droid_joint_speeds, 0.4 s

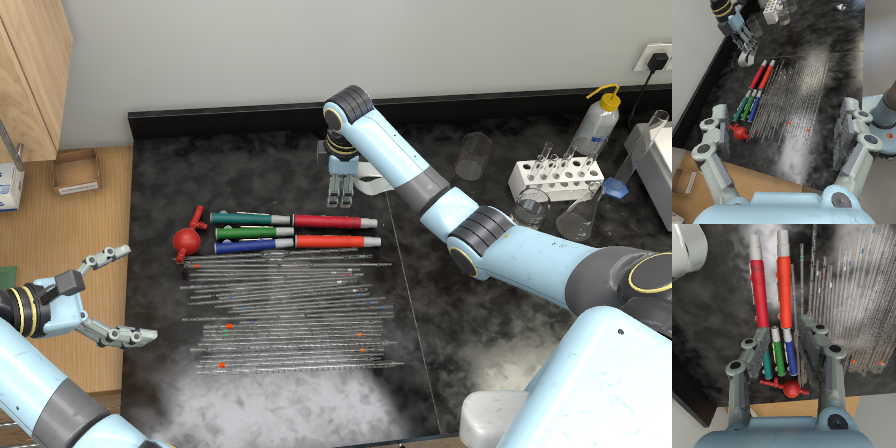R joints 42 18 60 14 -103 -48, 575 -398 178, 1 1 -100, -63 77 0, 33. L joints 69 0 27 61 -111 62, 600 55 376, -31 -82 -49, -80 50 -33, 104. Torso joints 691. Camera 141 287 1209, 31 -49 -81, -80 -60 6

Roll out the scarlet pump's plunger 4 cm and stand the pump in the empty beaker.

[0.00, 0.00, -0.02, 0.00, 0.03, -0.01, 0.68, 0.00, 0.00, -0.02, -0.01, 0.01, -0.03, 0.00, -0.089]
